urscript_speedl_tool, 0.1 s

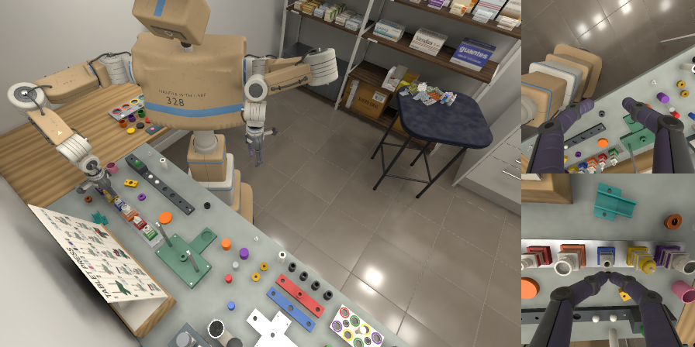R -595 966 602, -4 100 6, -77 -7 64, 0, tips 0 -8 146, 0 8 147. L 6 779 658, 0 100 -1, 38 -1 -93, 37, tips 0 27 146, 0 -27 147. Base. Camera 1081, 3 80 60, 100 -4 0

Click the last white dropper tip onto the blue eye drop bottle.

speedl(in_tool([0.000, 0.000, 0.000, 0.00, 0.00, 0.00]), a=5) # right
rq_move(254) # right
set_thumb([0.000, 0.000, 0.000]) # right
set_index([0.000, 0.000, 0.000]) # right
speedl(in_tool([0.003, 0.006, 0.002, 0.00, 0.00, 0.00]), a=5) # left
rq_move(179) # left
set_thumb([0.000, 0.000, 0.000]) # left
set_index([0.000, 0.000, 0.000]) # left
set_base([0.000, 0.000, 0.00])
